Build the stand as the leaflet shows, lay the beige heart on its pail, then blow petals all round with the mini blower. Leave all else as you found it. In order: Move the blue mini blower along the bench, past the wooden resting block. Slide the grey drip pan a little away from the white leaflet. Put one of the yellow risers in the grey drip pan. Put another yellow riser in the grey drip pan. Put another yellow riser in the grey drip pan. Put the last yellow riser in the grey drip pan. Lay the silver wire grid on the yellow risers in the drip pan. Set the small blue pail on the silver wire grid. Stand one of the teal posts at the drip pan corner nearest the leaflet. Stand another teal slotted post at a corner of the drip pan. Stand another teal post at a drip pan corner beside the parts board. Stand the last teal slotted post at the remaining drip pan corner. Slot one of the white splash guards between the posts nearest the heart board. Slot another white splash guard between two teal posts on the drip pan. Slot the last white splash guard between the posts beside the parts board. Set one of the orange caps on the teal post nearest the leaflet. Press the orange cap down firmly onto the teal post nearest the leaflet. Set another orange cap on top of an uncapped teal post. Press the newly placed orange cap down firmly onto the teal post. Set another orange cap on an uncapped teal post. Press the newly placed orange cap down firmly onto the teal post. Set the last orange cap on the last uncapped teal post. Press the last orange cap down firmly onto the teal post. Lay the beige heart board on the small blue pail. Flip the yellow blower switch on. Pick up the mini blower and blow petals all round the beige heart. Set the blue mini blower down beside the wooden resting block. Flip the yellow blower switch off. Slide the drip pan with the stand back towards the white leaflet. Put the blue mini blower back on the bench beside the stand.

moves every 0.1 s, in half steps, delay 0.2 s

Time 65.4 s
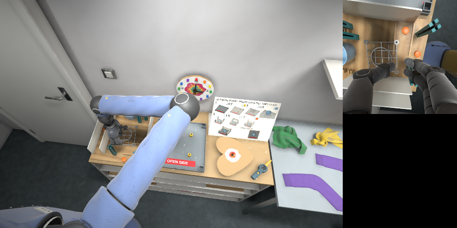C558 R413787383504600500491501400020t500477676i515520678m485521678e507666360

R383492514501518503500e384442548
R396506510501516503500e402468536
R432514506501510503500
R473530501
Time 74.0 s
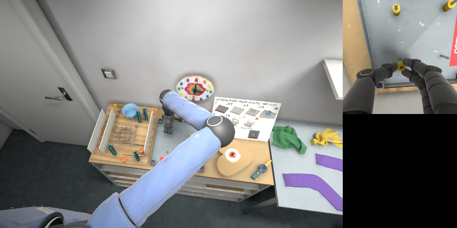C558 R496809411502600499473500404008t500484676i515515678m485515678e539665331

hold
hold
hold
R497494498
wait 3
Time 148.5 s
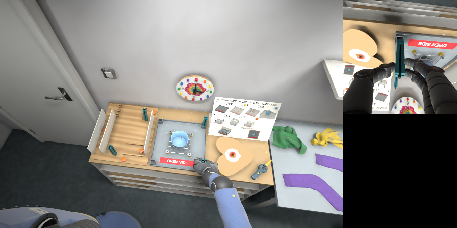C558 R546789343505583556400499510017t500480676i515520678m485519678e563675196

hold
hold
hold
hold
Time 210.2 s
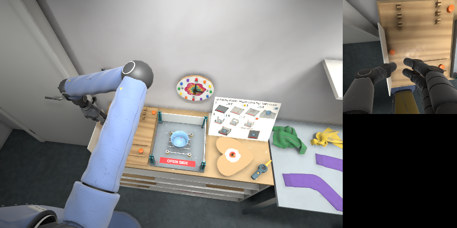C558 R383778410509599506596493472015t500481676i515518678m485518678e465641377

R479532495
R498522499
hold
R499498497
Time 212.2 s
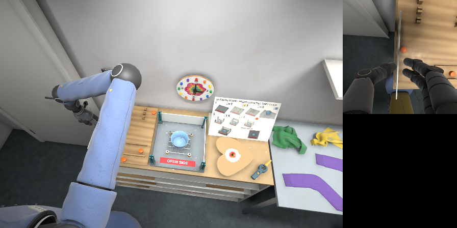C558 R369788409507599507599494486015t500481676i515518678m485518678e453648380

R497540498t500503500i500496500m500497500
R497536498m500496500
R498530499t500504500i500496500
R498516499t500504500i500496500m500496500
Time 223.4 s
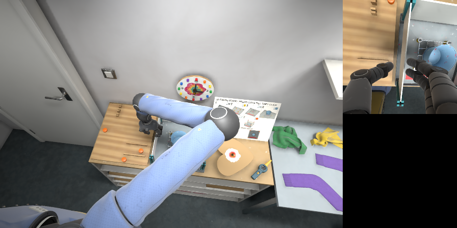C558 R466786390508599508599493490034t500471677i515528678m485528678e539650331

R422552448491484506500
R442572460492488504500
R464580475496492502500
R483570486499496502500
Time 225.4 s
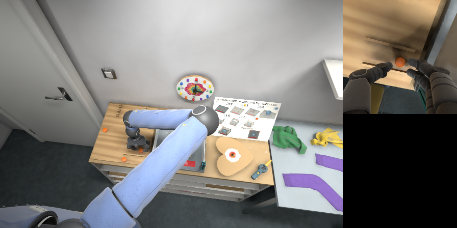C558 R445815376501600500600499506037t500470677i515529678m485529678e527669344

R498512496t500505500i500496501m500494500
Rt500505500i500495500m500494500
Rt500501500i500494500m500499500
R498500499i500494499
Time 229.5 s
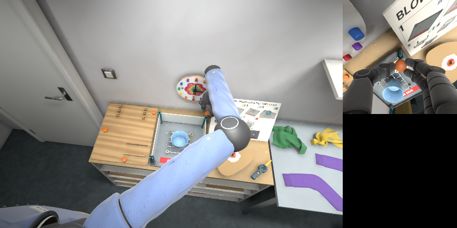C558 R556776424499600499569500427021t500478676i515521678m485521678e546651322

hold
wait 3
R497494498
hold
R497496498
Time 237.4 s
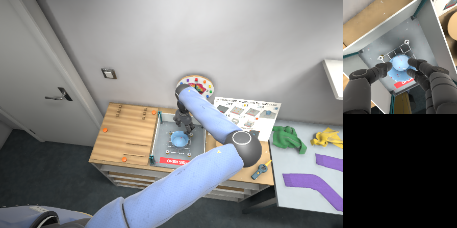C558 R513785398502600499575497434037t500469677i515529678m485529679e553654311

R374500449497492501500e478508538
R373500451499492502500e471504546
R374502449497494501500
R376500451497494501500
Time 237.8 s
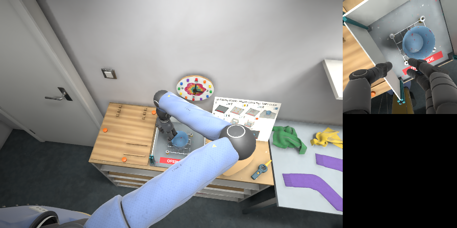C558 R486785388503600498578497438037t500469677i515529678m485529679e549654317

R374500449500494500500
R376500451500494500500e450510565
R373500451497494501500e439504574
R378504452497494501500e430508576
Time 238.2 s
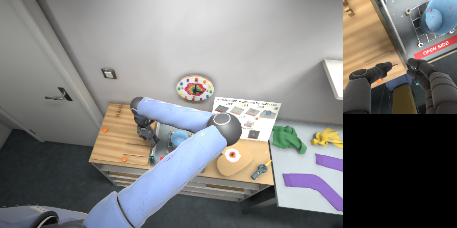C558 R459786377504600498581496441037t500469677i515529678m485529679e540655330

R381508451499492502500
R393518457500494500500
R413540464498496499500
R439562475
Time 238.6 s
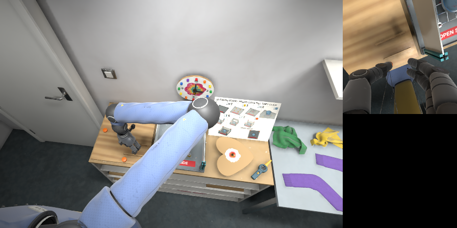C558 R433787366504600498584496445037t500469677i515529678m485529679e524657347

R464582485499498502500e471562521
R482582490
R493564495
R497538498
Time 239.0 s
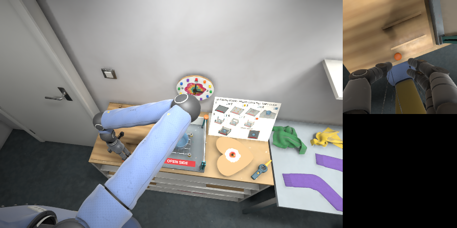C558 R418801360505600497585494447037t500469677i515529678m485529679e510668358

R498514499
hold
hold
hold
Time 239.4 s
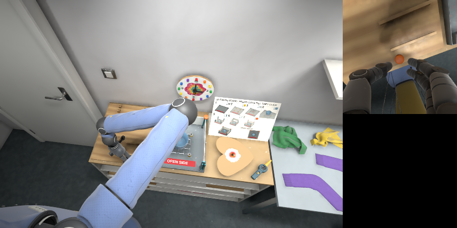C558 R418811360504600497585495448037t500469677i515529678m485529679e509675359

hold
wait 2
R498500499
hold
hold
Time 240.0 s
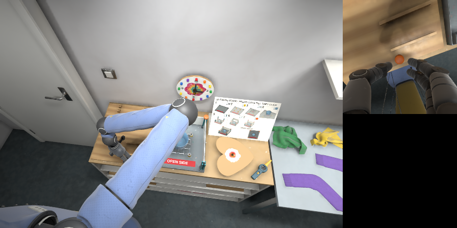C558 R418811360504600497585495448037t500469677i515529678m485529679e509675359

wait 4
R500518500503500502500
R499540502505500506500t500505500i500496500m500495500
R500548500t500506500i500495500m500494500
R500540500t500506500i500495500m500494500
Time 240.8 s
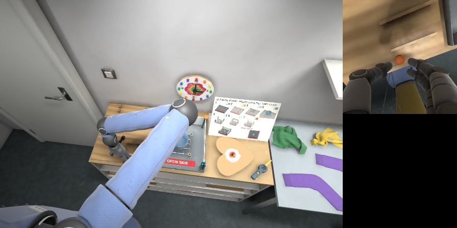C558 R418812361503600498585496448037t500469677i515529678m485529679e510677358

R497522501t500506500i500495500m500494500
Rt500506500i500495500m500494500
Rt500501500i500495500m500499500
Rt500503498i500498499m500497498
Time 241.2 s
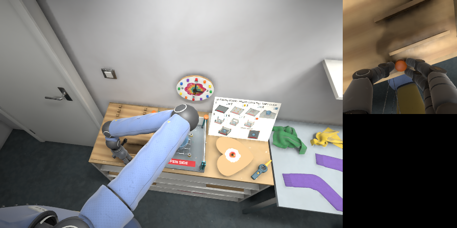C558 R418821361501600499585498448024t500476677i515524678m485523679e511683356

Rt500507497i500496498m500494497
Rt500511496i500494497m500492497
Rt500511497i500493498m500492498
hold
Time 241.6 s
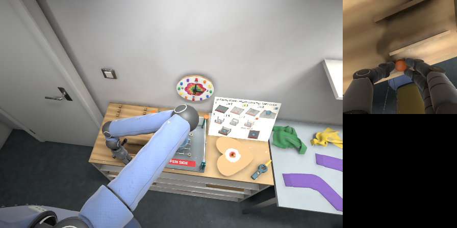C558 R418821361501600499585499447021t500477677i515522678m485521678e511684356

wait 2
R503476495t500510496e509480497
R514456487e521464490
R543452466500502500500
R573456444500504500500
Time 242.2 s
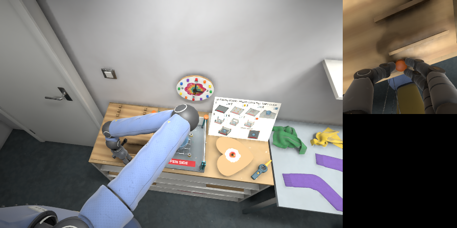C558 R419820361501600499585499447021t500478677i515522678m485521678e512682356

R594460431500506500500
R601464429500506500500e604470399
R601466429498506499500e600470391
R597464431498508499500e595472381
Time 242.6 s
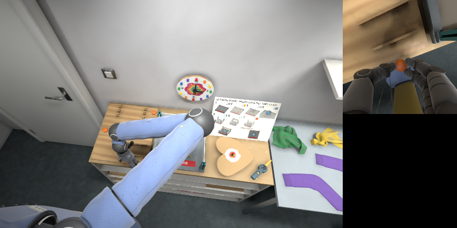C558 R430811352501600500584499446020t500479676i515522678m485522678e528675343

R592466437498508499500e591476373
R589468445e578478369
R592468452498506499500e577476361
R595468461498506499500e567480354
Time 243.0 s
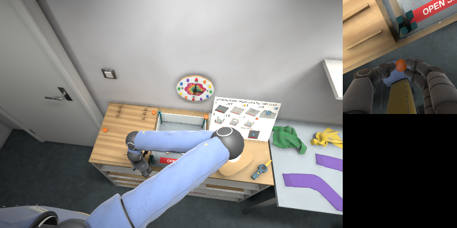C558 R455803336500600500581499441020t500479676i515522678m485522678e549668318

R599466474499506497500e558484353
R605464485499506497500e549490349
R610464499500506500500e535492351
R614466508500508500500e526496365
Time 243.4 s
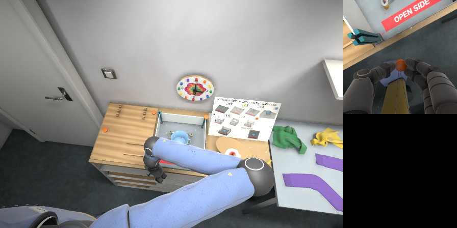C558 R477796327500600499578499437020t500479676i515522678m485522678e564664287

R618460523501508498500
R615460534499506497500
R616464539499506497500
R618462543499508497500
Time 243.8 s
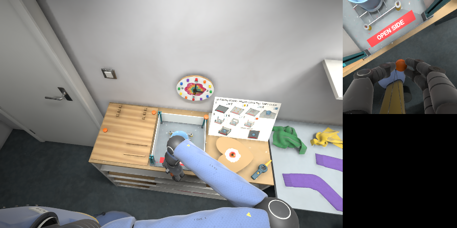C558 R503788330500600500575500433020t500479676i515522678m485522678e571663257

R617462542499508497500
R607466538499506497500
R592470532499504497500
R566476524501504498500
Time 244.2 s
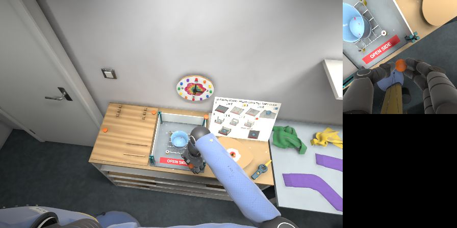C558 R529781339500600499571500429020t500479676i515522678m485522678e571663246

R536484515
R513490506
hold
hold
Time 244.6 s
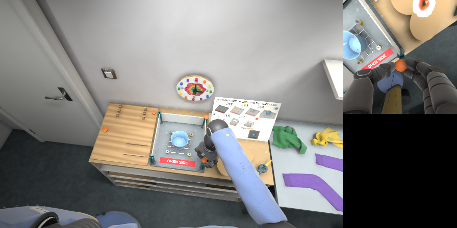C558 R545776344499600499569500427020t500479676i515522678m485522678e571663245

R497498498499500497500
hold
hold
hold
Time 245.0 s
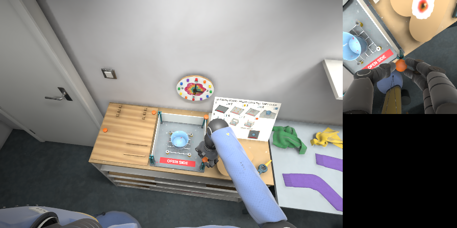C558 R545776345501600499569499428020t500479676i515522678m485522678e571663245

R500510500
R500524500
R501530498
R500528500e499498504
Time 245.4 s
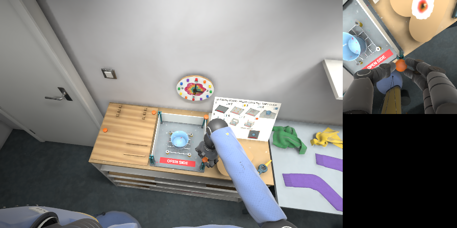C558 R545777345501600499569499428020t500479676i515522678m485522678e571663246

R498524499t500509497i500492497m500491497e502498504
R497520498e501502503
R497510498e500502500
Re500498500
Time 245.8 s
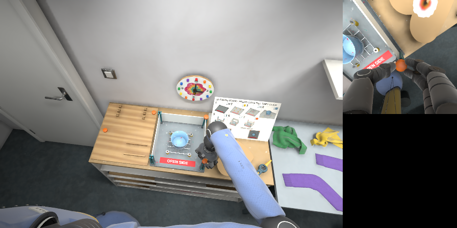C558 R546784345501600499569499428020t500479676i515522678m485522678e571663248

hold
hold
hold
hold
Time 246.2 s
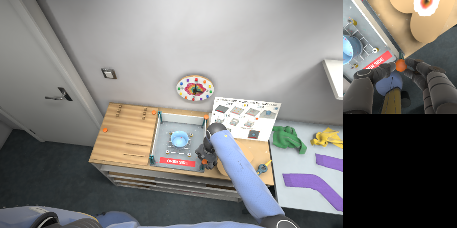C558 R546786345501600499569499428020t500478676i515522678m485521678e571663248

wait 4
R497500498
R497504498
R498504499
R498504499
R497504498
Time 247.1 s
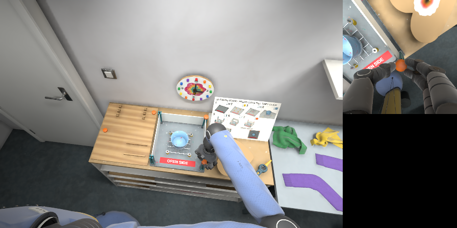C558 R546787345501600499569499428020t500478676i515522678m485521678e571663248

R497502498
hold
hold
Rt500507498i500494498m500493498
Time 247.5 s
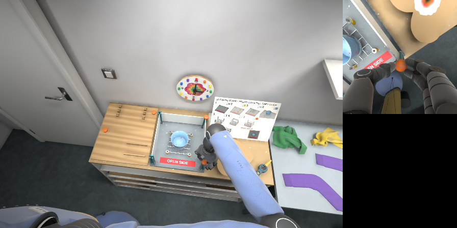C558 R546788345501600499569499428020t500478676i515522678m485521678e571663249

Rt500502499i500498499m500498499
Rt500499500i500501500m500501500
Rt500498500i500502500m500502500
Rt500497500i500503500m500503500
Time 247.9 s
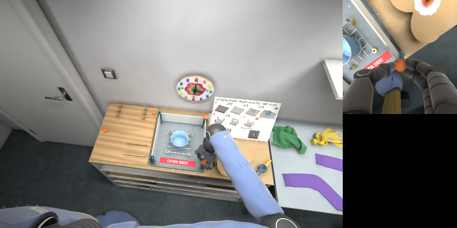C558 R546788345501600499569499428022t500477677i515522678m485522678e571663249

Rt500496500i500504500m500504500
Rt500494500i500506500m500506500
Ri500504500
hold
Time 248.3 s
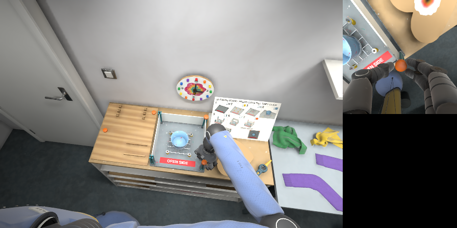C558 R546788345501600499569499428030t500473677i515526678m485526678e571663249

hold
hold
R497484498
R499470497
R505472489
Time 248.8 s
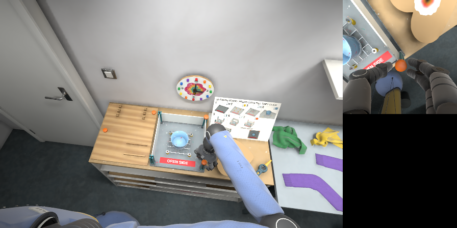C558 R546788345501600499569499428037t500470677i515529678m485529678e571663249

R514484480
R521492473
R522496472
R515500479
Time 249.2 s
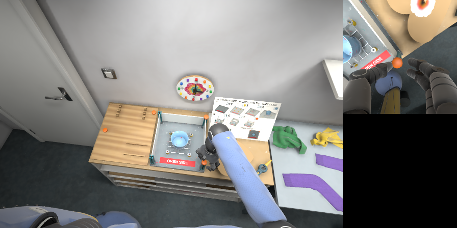C558 R548784343501600499569499428037t500469677i515529678m485529678e571664245

R508504488
R501502496500500500500
hold
hold
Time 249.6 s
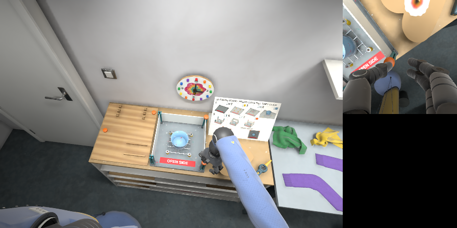C558 R552785339501600499569499428037t500470677i515529678m485529678e571665240

hold
R498500499
R498506499
R497510498
R498514496
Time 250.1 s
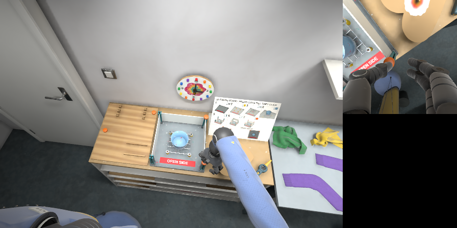C558 R552785339501600499569499428037t500470677i515529678m485529678e571665239

R499516494
R499518494t500497501
Rt500496502
R499518494
